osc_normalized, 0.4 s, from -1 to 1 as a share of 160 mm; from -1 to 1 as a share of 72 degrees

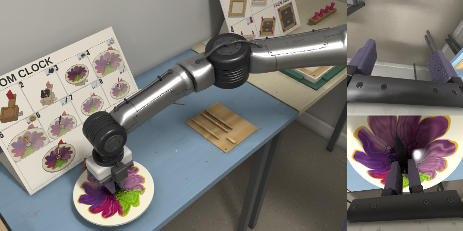R 623 -550 71, 0 0 -100, -100 0 0, 14. L 447 -40 263, 0 0 -100, 0 -100 0, 94. Base. Camera 880 -57 798, -50 -54 -68, -74 68 1

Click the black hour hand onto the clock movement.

[0.002, 0.000, -0.028, 0.000, 0.000, 0.000, 1.00, 0.000, 0.000, 0.000, 0.000, 0.000, 0.000, -1.00, 0.000, 0.000, 0.000]
